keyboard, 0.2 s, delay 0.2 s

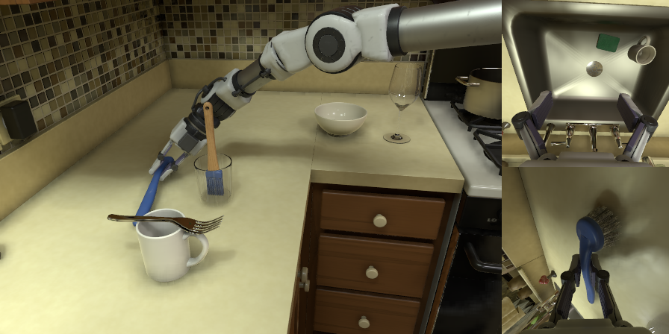R -228 428 784, -69 71 -15, 71 70 1, 13. L -243 256 80, 0 100 0, -20 0 -98, 96. Camera 461, -2 48 88, 100 3 0

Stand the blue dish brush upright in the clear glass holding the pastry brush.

R> d1 r27 w7 i3 x13
